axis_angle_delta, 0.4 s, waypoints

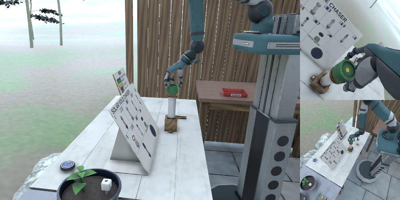R 455 -37 254, 0 0 -100, 99 -13 0, 36, tips -2 12 124, 33 81 125, 6 44 70. Base. Camera 674 1133 561, -8 -95 -31, -100 8 1

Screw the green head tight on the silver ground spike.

position: 0.0 0.0 0.0; rotation: 0.81 -0.16 0.56 0.1; gripper: 0.7; thumb: 0.0 1.8 0.1; index: 0.0 -1.7 -0.1; middle: 0.0 0.0 -0.1
base: 0.0 0.0 0.0
